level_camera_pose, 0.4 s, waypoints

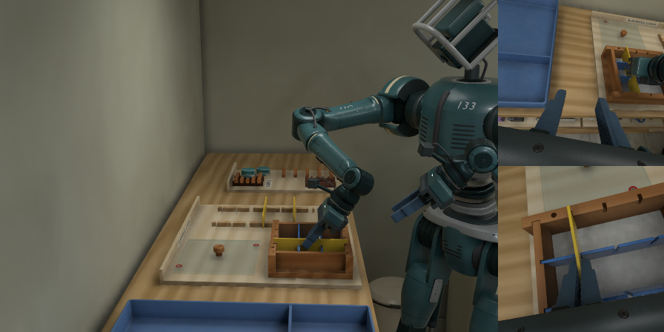R 140 624 1489, -60 80 5, 8 0 100, 3. L 314 462 1265, -74 65 20, 26 0 97, 40. Base. Camera 702, 0 27 96, 100 2 0
R535656622440580505508500600003 L579616566426565520526500597040 B500500500

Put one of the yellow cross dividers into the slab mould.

R535659622440580504508501600000 L579616566427566519525500597040
